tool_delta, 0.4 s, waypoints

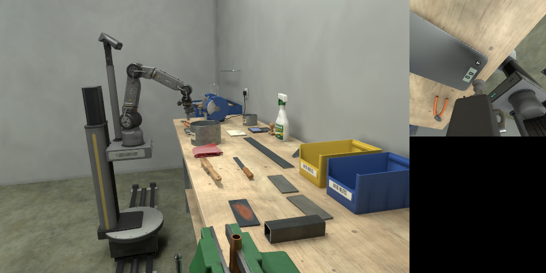R -124 324 1764, 0 100 0, -58 0 -81, 40. Base. Camera 425, -1 24 97, 100 4 0

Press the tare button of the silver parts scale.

R501503543500500502500
